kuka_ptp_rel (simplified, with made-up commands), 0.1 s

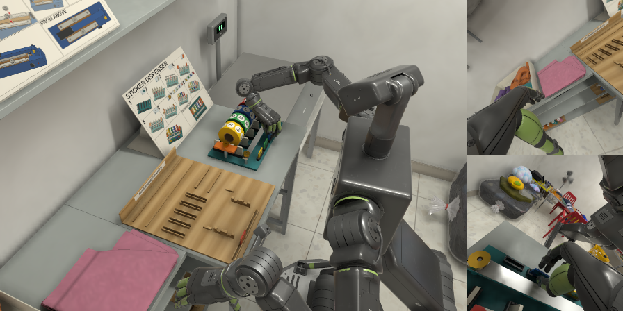R joints 94 60 -109 83 117 -110 -147, 368 -384 829, -7 3 -100, -98 17 8, 13, tips 15 33 124, 24 62 126, 6 61 125, -10 40 63, -22 40 56. L joints 138 106 -97 125 -90 95 -161, 310 439 1020, -1 0 -100, -100 0 1, 96, tips 15 12 123, 21 -106 124, 4 -106 125, -13 -107 122, -28 -104 102. Torso joints 323. Base. Camera 147 783 1792, 23 -70 -68, -95 -31 0

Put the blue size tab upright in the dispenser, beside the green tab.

R: PTP_REL {A1 0.97, A2 0.09, A3 -0.44, A4 0.26, A5 0.46, A6 -0.38, A7 0.24}
R: GRIP(15.9)
R: SET_ring({ring_x 0.1, ring_y -0.1, ring_z 1.6})
R: SET_little({little_x -0.2, little_y -0.1, little_z 1.5})
